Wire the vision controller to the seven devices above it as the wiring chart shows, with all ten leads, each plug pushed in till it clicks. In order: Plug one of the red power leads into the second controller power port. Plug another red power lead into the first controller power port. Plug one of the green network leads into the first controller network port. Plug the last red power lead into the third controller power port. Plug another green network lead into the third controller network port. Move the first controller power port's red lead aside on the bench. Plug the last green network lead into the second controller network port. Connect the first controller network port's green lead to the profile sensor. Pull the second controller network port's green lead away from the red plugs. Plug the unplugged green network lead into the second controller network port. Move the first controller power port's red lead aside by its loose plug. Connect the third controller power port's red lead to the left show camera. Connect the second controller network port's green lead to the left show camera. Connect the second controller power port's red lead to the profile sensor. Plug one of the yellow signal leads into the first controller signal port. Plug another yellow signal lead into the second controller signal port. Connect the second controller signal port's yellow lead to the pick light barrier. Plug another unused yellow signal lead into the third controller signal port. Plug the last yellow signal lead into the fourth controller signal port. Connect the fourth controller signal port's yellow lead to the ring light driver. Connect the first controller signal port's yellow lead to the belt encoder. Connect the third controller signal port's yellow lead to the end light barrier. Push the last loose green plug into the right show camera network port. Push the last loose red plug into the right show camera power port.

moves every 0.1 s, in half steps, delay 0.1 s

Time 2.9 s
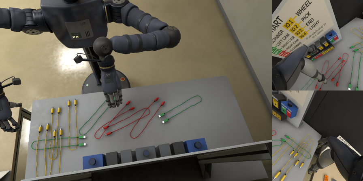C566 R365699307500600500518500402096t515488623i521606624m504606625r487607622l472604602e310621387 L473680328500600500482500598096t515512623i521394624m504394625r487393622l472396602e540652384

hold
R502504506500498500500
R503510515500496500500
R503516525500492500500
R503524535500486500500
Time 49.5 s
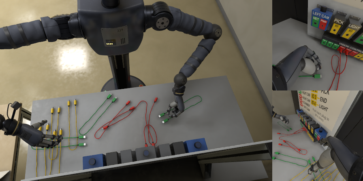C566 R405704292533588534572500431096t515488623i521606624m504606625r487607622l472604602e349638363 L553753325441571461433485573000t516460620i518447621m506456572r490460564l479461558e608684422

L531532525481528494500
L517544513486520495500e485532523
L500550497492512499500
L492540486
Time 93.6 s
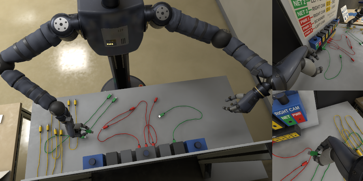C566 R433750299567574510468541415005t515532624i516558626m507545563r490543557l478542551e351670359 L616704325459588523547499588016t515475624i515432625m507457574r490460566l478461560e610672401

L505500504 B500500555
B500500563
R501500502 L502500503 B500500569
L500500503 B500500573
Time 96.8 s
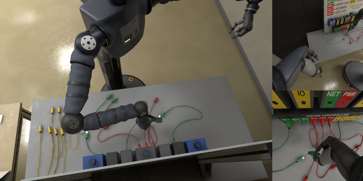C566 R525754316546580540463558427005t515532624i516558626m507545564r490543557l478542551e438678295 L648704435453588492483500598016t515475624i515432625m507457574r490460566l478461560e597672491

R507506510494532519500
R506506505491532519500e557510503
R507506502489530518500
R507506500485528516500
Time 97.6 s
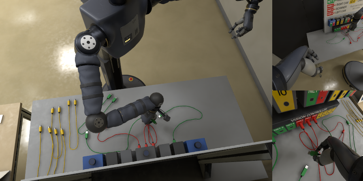C566 R527757316535594506422533447005t515532624i516558626m507545564r490543557l478542551e461684297 L648704435453588492483500598016t515475624i515432625m507457574r490460566l478461560e597672491

R510502483475526511500
R510502480475524506500e545504514
R511502477472524506500e550488511
R512500476471522504500e557476510
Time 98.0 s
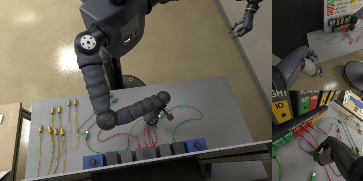C566 R529758311527595483410518460005t515532624i516558626m507545564r490543557l478542551e471686300 L648704435453588492483500598016t515475624i515432625m507457574r490460566l478461560e597672491

R512498476471522504500e558472512
R512498476471522501500e558472515
R514496475470520500500e556474519
R514496475469518498500e557476523
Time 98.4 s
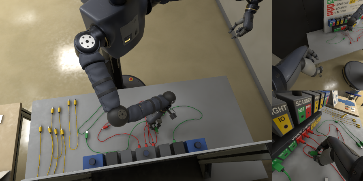C566 R531757305519589458404508473005t515532624i516558626m507545564r490543557l478542551e484681303 L648704435453588492483500598016t515475624i515432625m507457574r490460566l478461560e597672491

R515496477469518498500e549488526
R513498478468516496500
R512504479469514495500
R510518473480510497500
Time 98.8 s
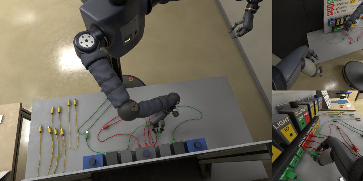C566 R535756298513573433401504486005t515532624i516558626m507545564r490543557l478542551e496680310 L648704435453588492483500598016t515475624i515432625m507457574r490460566l478461560e597672491

R508532467490504497500
R506534471i502489496
R504528482500500500500t501510498i502488496r500500499
R501514492t501512497i502486495m500500499
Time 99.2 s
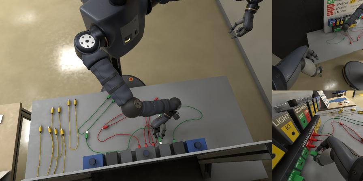C566 R537762291511568428401505489005t515531624i516558626m507545564r490543557l478542551e498684314 L648704435453588492483500598016t515475624i515432625m507457574r490460566l478461560e597672491

Rt501508498i501491497
hold
hold
R499502498497500500500m500500501
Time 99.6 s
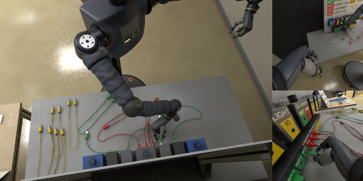C566 R537763291511568428401505489005t515531625i516557625m507545563r490543556l478542551e498685314 L648704435453588492483500598016t515475624i515432625m507457574r490460566l478461560e597672491

R499506496496498498500
R500504493496498498500
R500500490
R500500490
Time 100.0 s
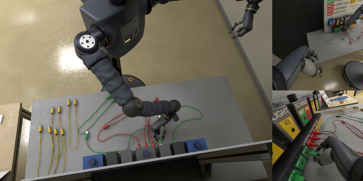C566 R537764289512566426401506488005t515531625i516557626m507545564r490543556l478542551e498685314 L648704435453588492483500598016t515475624i515432625m507457574r490460566l478461560e597672491

R500500490
R500498490
R501498492
R501500494
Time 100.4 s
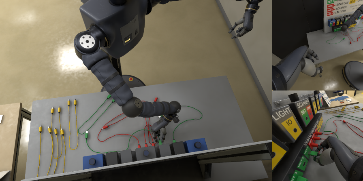C566 R537764288512566426401506488005t515531624i516557626m507545564r490543556l478542551e498685314 L648704435453588492483500598016t515475624i515432625m507457574r490460566l478461560e597672491

Rt503510497i502490496
Rt503512497i502488496m500500499
Rt503514496i502486495
R501500494t503518495i503482493
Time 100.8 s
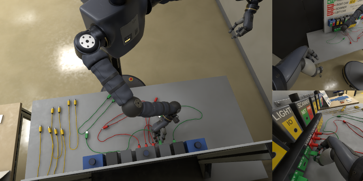C566 R537764287512566426401506488004t515532624i516557625m507545563r490543556l478542551e498685314 L648704435453588492483500598016t515475624i515432625m507457574r490460566l478461560e597672491

R503500490494502499500t505529489i506472486m500500501r500500501l501499500
R507500485487502499500t505535484i507466481
R509502481484500499500t506535484i508465480r499500500
R509500481486500498500t505535483m500500499l500500499
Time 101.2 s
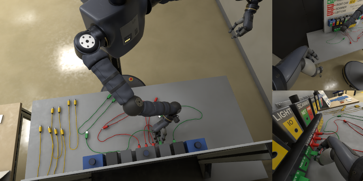C566 R538764286512561422401505489003t514534624i516558625m507545564r490543557l478541552e499687316 L648704435453588492483500598016t515475624i515432625m507457574r490460566l478461560e597672491

R509500476489500498500t505535483i507465480
R510500470490500497500
R511500467
R509500469494498499500
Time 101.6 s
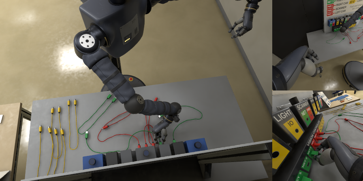C566 R538764285512557419401505489002t513535623i516559626m507545563r489543556l478541551e500688318 L648704436453588492483500598016t515475624i515432625m507457574r490460566l478461560e597672491

R509500469
R507502472
R501502484
R496504495
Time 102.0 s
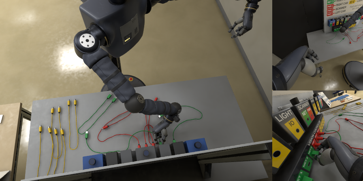C566 R538764284512556418401505489001t512536623i516560626m507545563r489543556l478541551e501688318 L648704436453588492483500598016t515475624i515432625m507457574r490460566l478461560e597672491

R496504495
hold
R498502494500500500500
hold
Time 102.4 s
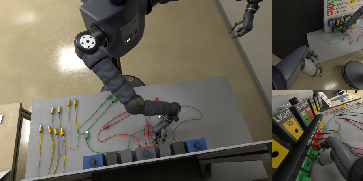C566 R538764285513555418401505488001t512535623i516559626m507545563r489543556l478541551e500688318 L648704435453588492483500598016t515475624i515432625m507457574r490460566l478461560e597672491

Rt507533485i507463480
Rt505524490i504473487m500500502r500500502l501499501
Rt503505498i501492496m499499507r501497504l501499503
Rt503492501i499507499r501498508l501498507
Rt502490501i498510500m500499508r500499507l500499505
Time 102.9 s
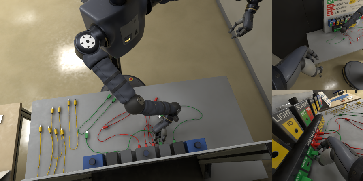C566 R538764285512556418401505489003t513534623i517560625m506544567r490541559l479540553e500688318 L648704435453588492483500598016t515475624i515432625m507457574r490460566l478461560e597672491

Rt502490501i498510500m500500505r500500506
R499500498t500495500i499505500m500500503r500500504l500500502
Rt500499500m500500502r500500503
Rt500501500m500500501r500500502
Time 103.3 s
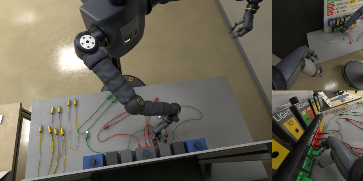C566 R538764284512556418401505489016t515524624i515568625m506543573r490540567l478539558e500688318 L648704435453588492483500598016t515475624i515432625m507457574r490460566l478461560e597672491

Ri500501501l500500501
hold
R497500500
Rr499501500
R497500500i499501500r499501499
R496498501
R495490511r500500499
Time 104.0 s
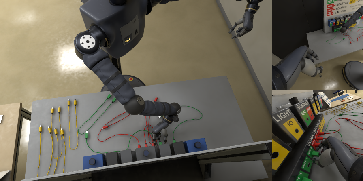C566 R538764284512556418401505489015t515525624i515568626m506543574r490540567l478539559e500688317 L648704435453588492483500598016t515475624i515432625m507457574r490460566l478461560e597672491

R494478522i499502500
R489460533506502501500i500501500
R483446537513506501500i500499500
R474442529521510502500
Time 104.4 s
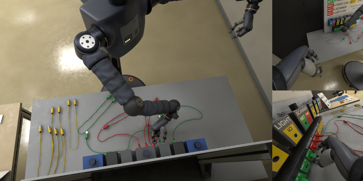C566 R536759288512557419401505489016t515525624i515569626m506543574r490540567l478539559e499684314 L648704435453588492483500598016t515475624i515432625m507457574r490460566l478461560e597672491

R466444518528514502500e474436457
R449448512530518500500e474420457
R433454514526520501500e462424458
R418474520516524501500e458452466
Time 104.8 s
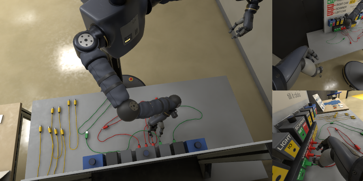C566 R528748294505571430400506499016t515525624i515568626m506543574r490540567l478539559e493671305 L648704435453588492483500598016t515475624i515432625m507457574r490460566l478461560e597672491

R412496525506526501500e456482473
R418522523492526503500
R433544520481524504500
R450554517475522506500
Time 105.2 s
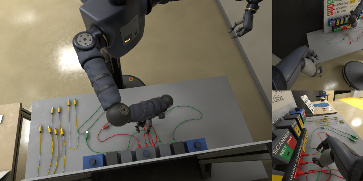C566 R508748299490573432402505520016t515525624i515568626m506543574r490540567l478539559e484669300 L648704435453588492483500598016t515475624i515432625m507457574r490460566l478461560e597673491

R465558513471518508500
R471558511476514508500
R475554511481510504500
R484532505490506503500
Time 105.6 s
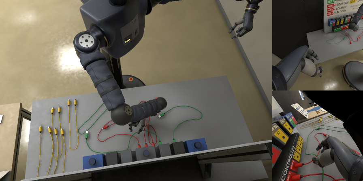C566 R500758302479559422405505530016t515525624i515568626m506543574r490540567l478539559e487679304 L648704435453588492483500598016t515475624i515432625m507457574r490460566l478461560e597672491

R494510502
R498500501
hold
hold
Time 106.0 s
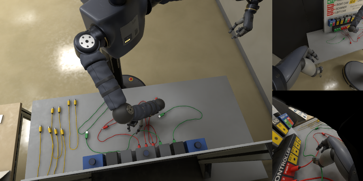C566 R498762302476555420406505532016t515525624i515568626m506543574r490540567l478539559e488682306 L648704435453588492483500598016t515475624i515432625m507457574r490460566l478461560e597672491

Rt500496501i500506501
Rt499485502i499518502
Rt500473501i500529500
Rt500469498i500529497
Rt500477497i501519496
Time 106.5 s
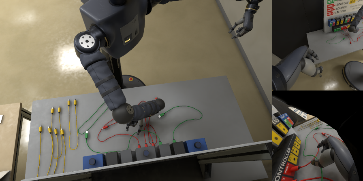C566 R498762302476555420406505532048t515505626i514593627m506543574r490540567l478539559e488682306 L648704435453588492483500598016t515475624i515432625m507457574r490460566l478461560e597673491

Rt500488497
hold
hold
R488486501503506498500t500509501i500496501
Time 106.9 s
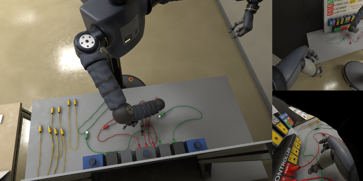C566 R498762302476555420405505532072t515488623i515606624m506543574r490540567l478539559e488682306 L648704435453588492483500598016t515475624i515432625m507457574r490460566l478461560e597673491

R478470504508512497500t500516501i500488502
R471462504512520496500t500515498i500489501
R464460504518528494500t500512492i500487495
R458466506519532491500t501513484i500488489
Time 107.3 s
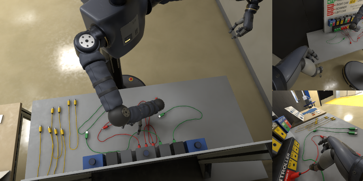C566 R493756304469562428410505543049t515504623i515593625m506543574r490540567l478539559e479676299 L648704435453588492483500598016t515475624i515432625m507457574r490460566l478461560e597673491

R453474507519534491500t501510486i501487483
R450484507519532491500t501511490i501489487
R448492506517532490500t501511496i501490493
R446500507516532488500t501506499i501490499
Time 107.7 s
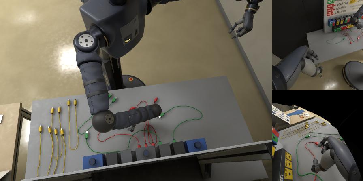C566 R483751306459572444422504562029t516517608i516577609m506543574r490540567l478539559e467672295 L648704435453588492483500598016t515475624i515432625m507457574r490460566l478461560e597673491

R446508507515532487500t500502500i500495500
R450518507514532485500i501495500
R454528504514532485500
R458536503514532485500t500503500i500498500
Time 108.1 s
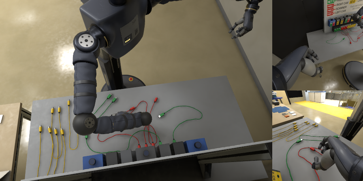C566 R470754308456583466442502582018t517523607i517568608m506543574r490540567l478539559e446671292 L648704435453588492483500598016t515475624i515432625m507457574r490460566l478461560e597673491

R464540504513532483500t501504499
R465546503509526486500t501504499i501496499m500500499r500500499l501500500
R467548502507518490500t500502500i500499500m499500500
R475542503502510493500t500504499i500496499m500500499
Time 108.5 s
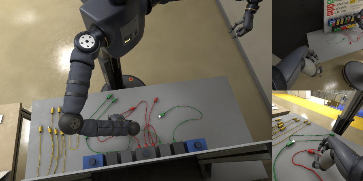C566 R462764310460590483461500592012t517527606i518565607m506543574r490540566l479539559e435673294 L648704435453588492483500598016t515475624i515432625m507457574r490460566l478461560e597673491

R484530502t500500501i499502501m500500501
R491516501500500500500t500499500
hold
Ri500501500
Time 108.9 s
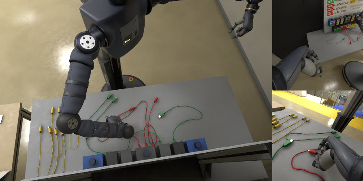C566 R459770310461591484464500593012t517528606i517566608m506543574r490540566l479539559e434674294 L648704435453588492483500598016t515475624i515432625m507457574r490460566l478461560e597673491

R500500500
R497502500
R486512501500494500500
R476522501500490500500
R478530501502490499500
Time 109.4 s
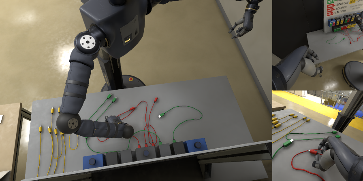C566 R457772310461591483461500592013t517527606i517567608m506543575r490540566l479539559e434675295 L648704435453588492483500598016t515475624i515432625m507457574r490460566l478461560e597673491

R487532499
R496528501500498500500e517510500
R500520500
R502510499
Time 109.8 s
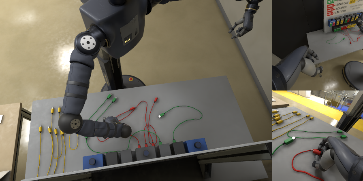C566 R455778310462591482458500591013t517527606i517567608m506543575r490540566l479539559e436678295 L648704435453588492483500598016t515475624i515432625m507457574r490460566l478461560e597672491

R500504500
hold
hold
Rt501504500i500497501
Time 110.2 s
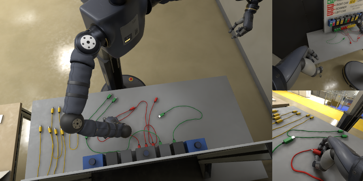C566 R455778310462591482458500591013t517527606i518566607m506543575r490540566l479539559e436678295 L648704435453588492483500598016t515475624i515432625m507457574r490460566l478461560e597672491

Rt500505500i500496501
Ri500499501
Ri499502500
Rt500502500
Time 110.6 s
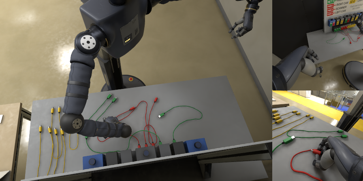C566 R455778311462591482458500591007t517532606i518564607m506543575r490540566l479539559e436678295 L648704435453588492483500598016t515475624i515432625m507457574r490460566l478461560e597672491

Ri499502501
Rt500502500
Rt500503500
hold
